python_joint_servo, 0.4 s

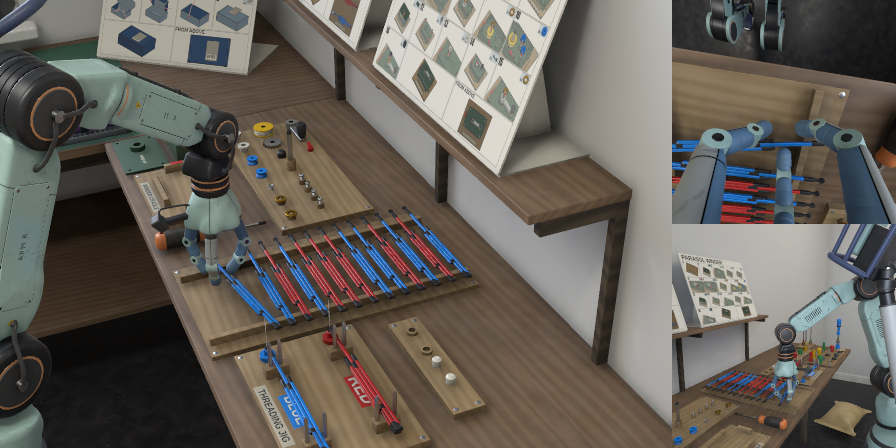R joints -31 0 114 -8 56 -34, 345 187 29, -4 -1 -100, 35 93 -2, 32, tips 0 -24 147, 20 11 146, -21 12 147. Torso joints 25. Base. Camera 73 -1149 952, 29 80 -53, 93 -36 -4
arm.servo_j([-0.542, -0.003, 1.998, -0.137, 0.980, -0.599])
arm.gripper.move(0.032)
arm.move_thumb(0.000, -0.024, 0.147)
arm.move_index(0.020, 0.011, 0.146)
arm.move_middle(-0.021, 0.012, 0.147)
torso.move(0.025)
base.move(0.000, 0.000, 0.000)

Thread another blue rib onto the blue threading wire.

arm.servo_j([-0.419, -0.044, 2.059, -0.137, 0.901, -0.750])
arm.gripper.move(0.031)
arm.move_index(0.020, 0.011, 0.147)
